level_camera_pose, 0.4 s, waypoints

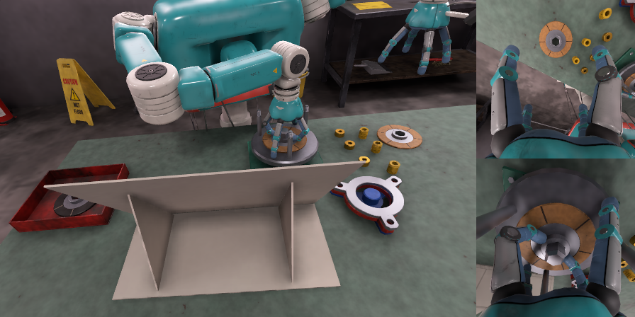R 92 423 573, 0 100 0, 88 0 -48, 37, tips 0 -26 111, 83 0 119, 0 24 111, -76 0 122. L 423 265 661, 0 100 1, -22 1 -98, 126, tips 0 72 123, 72 0 124, 0 -72 123, -73 0 123. Base. Camera 490, -6 64 76, 100 9 0
R523606393500600500588500452037t500500500i500500500m500500500r500500500 L606566415500600501478501402126t500500500i500500500m500500500r500500500 B500500500

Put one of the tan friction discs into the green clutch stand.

R523606393500600500588500452023t500502499m500497499r501500501 L602569409500600500478500402126i500500501 B499500500
